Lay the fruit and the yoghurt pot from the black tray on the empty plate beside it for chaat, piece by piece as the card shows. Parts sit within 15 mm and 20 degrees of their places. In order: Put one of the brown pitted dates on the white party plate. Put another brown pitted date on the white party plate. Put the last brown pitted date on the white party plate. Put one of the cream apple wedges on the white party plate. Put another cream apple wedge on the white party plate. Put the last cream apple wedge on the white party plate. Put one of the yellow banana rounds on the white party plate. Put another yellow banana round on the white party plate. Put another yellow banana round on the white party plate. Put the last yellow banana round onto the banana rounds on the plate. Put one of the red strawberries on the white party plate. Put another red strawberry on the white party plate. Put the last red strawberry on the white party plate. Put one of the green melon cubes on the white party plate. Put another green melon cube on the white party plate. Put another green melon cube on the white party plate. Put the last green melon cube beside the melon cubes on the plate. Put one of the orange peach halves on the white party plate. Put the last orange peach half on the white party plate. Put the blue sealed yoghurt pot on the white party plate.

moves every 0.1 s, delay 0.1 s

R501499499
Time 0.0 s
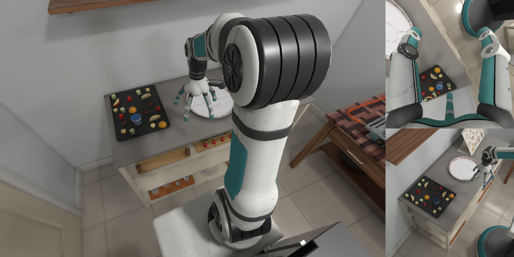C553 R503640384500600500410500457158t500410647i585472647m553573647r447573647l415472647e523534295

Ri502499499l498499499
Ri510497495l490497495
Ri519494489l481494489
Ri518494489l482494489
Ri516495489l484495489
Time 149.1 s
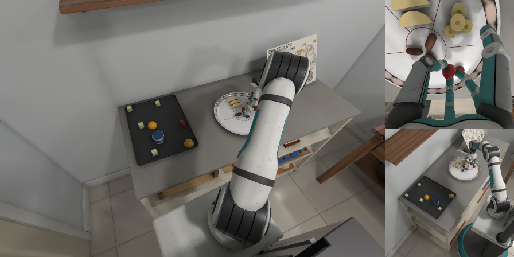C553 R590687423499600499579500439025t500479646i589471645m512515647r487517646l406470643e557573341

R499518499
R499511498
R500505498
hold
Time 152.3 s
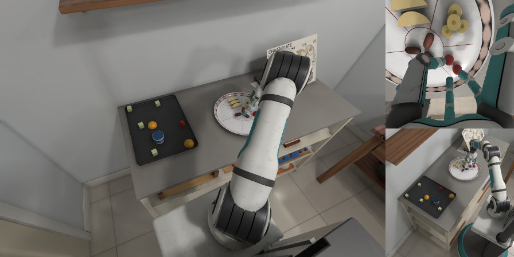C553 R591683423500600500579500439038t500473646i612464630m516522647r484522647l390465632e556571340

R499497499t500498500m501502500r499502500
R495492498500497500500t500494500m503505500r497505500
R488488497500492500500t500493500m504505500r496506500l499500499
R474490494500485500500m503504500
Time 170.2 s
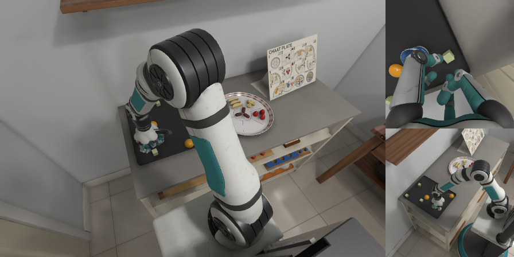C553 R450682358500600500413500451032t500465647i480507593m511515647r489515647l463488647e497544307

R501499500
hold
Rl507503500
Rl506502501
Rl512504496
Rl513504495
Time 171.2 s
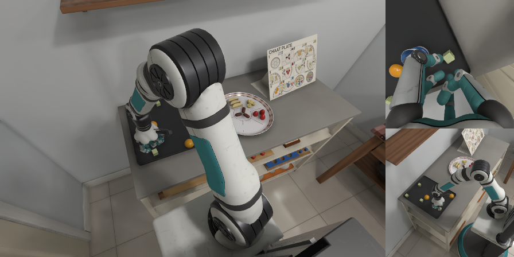C553 R450682358500600500413500451032t500465647i480507593m511515647r489515647l483495640e497544307

Rl510503493
Rl509503494
Rl509503495
Rl508503495
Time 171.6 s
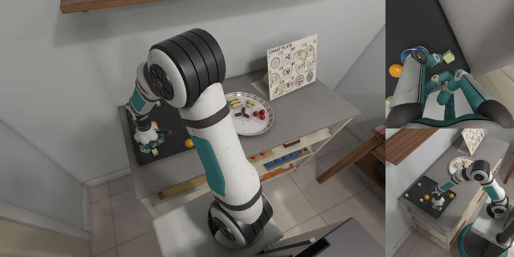C553 R450682358500600500413500451032t500465646i480507593m511515647r489515647l495499632e497544307

Rl508502495
R501500499l508502495
R501506499l507502494
R501514499500499500500l507503494
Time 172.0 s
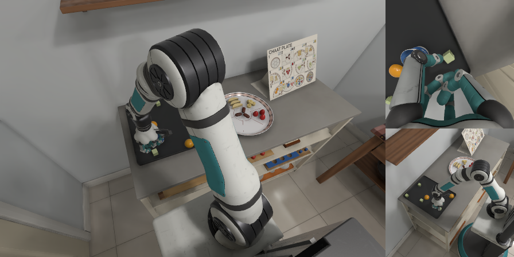C553 R450682358500600500413500451032t500465646i480507593m511515647r489515647l505501627e497544307

R501522499l507503494
R501525499l507502494
R501520499l506502495
R501512499
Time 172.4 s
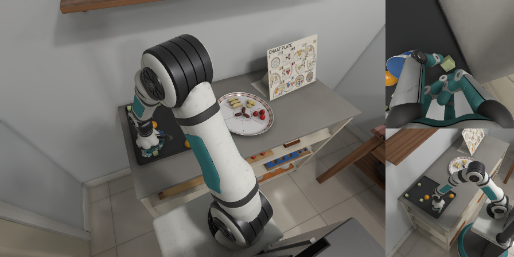C553 R450691358500600500413500450032t500465646i480507593m511515647r489515647l511504621e493548311

R502505499
hold
hold
hold
Rt500508500m497495500r504495500
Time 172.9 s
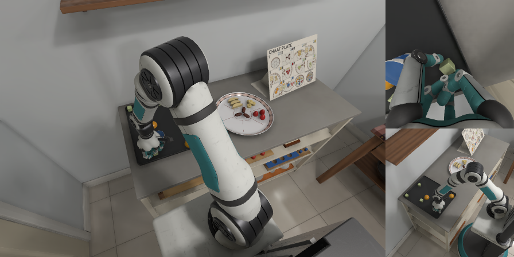C553 R450695357500600500413500450032t500465646i480507592m511515647r489515647l513504620e491550313

hold
Rm497495500r504495500
Rm497496500r503496500
Rt500503499m497495499r503495499
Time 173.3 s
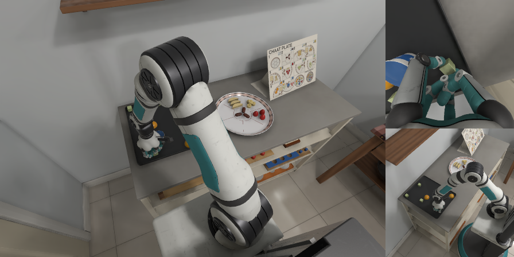C553 R450695357500600500413500450021t500472647i480507592m508511647r492511647l513504620e492550313

Rt500506498m496494498r504493497
Rt500511496m495493497r505492496
Rt500514494m494493496r505492495
Rm493492494r506491494
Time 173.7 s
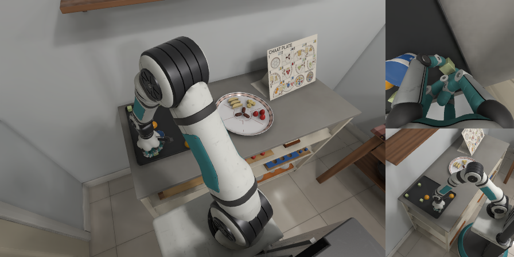C553 R450695357500600500413500450017t500472647i480507592m507509648r493509648l513504620e492550313

Rt500512495m493493494r506492494
hold
hold
R501493500
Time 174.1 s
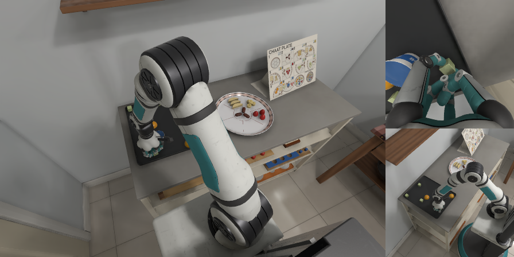C553 R450695357500600500413500450017t500473647i480507592m506510648r493509648l513504620e492550313

R501485500
R501476499
R503470500
R513470504500498500500
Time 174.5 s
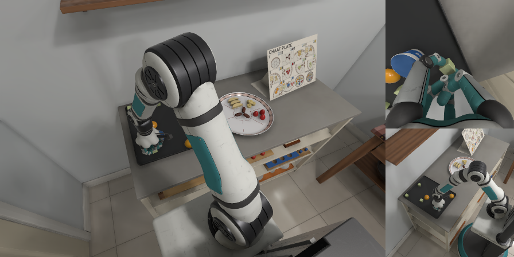C553 R450689357500600500413500450017t500473647i480507592m506510648r493509648l513504620e494547310

R525473509500497500500
R537482514500497500500
R545491517500496500500
R548497518500495499500
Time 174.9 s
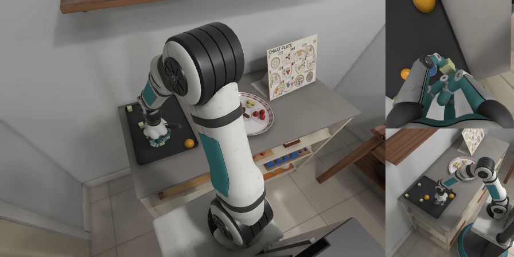C553 R463678362500600500416500446017t500473647i480507592m506510648r493509648l513504620e503541306

R549499518500495499500
R549499518500495500500
R550499518500495500500
R550499518500495499500
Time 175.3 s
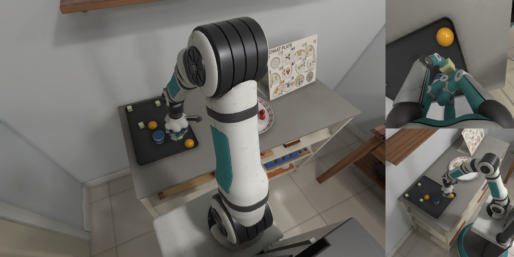C553 R484677371499600500420499440017t500473647i480507592m506510648r493509648l513504620e512540307

R549499518500495499500
R549499518501495499500
R549499518501495499500
R549499518500494499500
